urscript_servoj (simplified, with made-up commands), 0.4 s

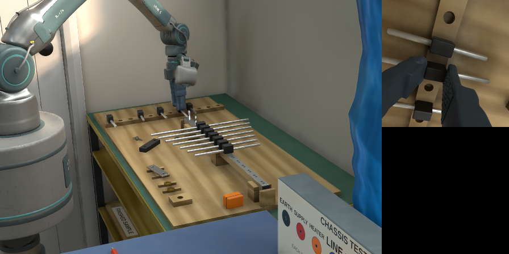R joints -32 51 85 -6 46 -151, 570 309 49, 1 -9 -100, 12 -99 9, 26. Torso joints 147. Base. Camera 177 -1748 707, 19 92 -33, 97 -22 -5
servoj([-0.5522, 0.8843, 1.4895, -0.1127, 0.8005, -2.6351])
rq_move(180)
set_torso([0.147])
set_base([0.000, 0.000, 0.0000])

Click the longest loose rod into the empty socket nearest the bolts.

servoj([-0.5523, 0.8589, 1.4948, -0.1116, 0.8220, -2.6376])
rq_move(207)
set_base([0.000, 0.000, -0.0001])
